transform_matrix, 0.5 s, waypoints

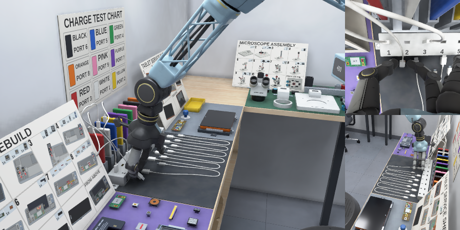R 817 146 38, 21 -9 -97, -27 -96 3, 21, tips 0 -23 176, 30 124 157, 0 21 178, -30 125 157. Base. Camera 640 1054 574, 7 -93 -36, -100 -8 1
matrix: 0.941 -0.270 0.205 0.817 -0.257 -0.962 -0.089 0.146 0.221 0.031 -0.975 0.038; gripper: 0.021; thumb: 0.000 -0.023 0.176; index: 0.030 0.124 0.157; middle: 0.000 0.021 0.178; ring: -0.030 0.125 0.157
base: 0.000 0.000 0.000

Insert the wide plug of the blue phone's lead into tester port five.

matrix: 0.941 -0.269 0.206 0.818 -0.256 -0.963 -0.089 0.145 0.222 0.031 -0.974 0.029; middle: 0.000 0.022 0.178
